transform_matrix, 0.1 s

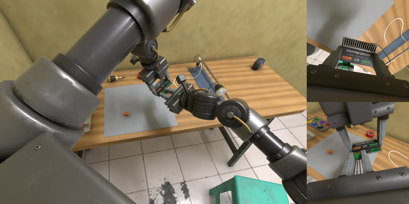R 546 279 153, 30 85 -43, 93 -17 32, 19. L 579 317 149, 29 -19 -94, 93 -17 32, 74. Camera 117 45 611, 57 39 -72, 56 -83 0
right matrix: -0.198 0.932 0.304 0.546 0.496 -0.172 0.851 0.279 0.845 0.319 -0.428 0.153; gripper: 0.019
left matrix: 0.219 0.933 0.286 0.579 0.967 -0.167 -0.194 0.317 -0.133 0.319 -0.938 0.149; gripper: 0.074

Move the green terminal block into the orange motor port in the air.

right matrix: -0.194 0.929 0.316 0.546 0.502 -0.183 0.845 0.281 0.843 0.322 -0.431 0.153; gripper: 0.000
left matrix: 0.219 0.933 0.287 0.579 0.967 -0.167 -0.194 0.317 -0.133 0.320 -0.938 0.149; gripper: 0.064
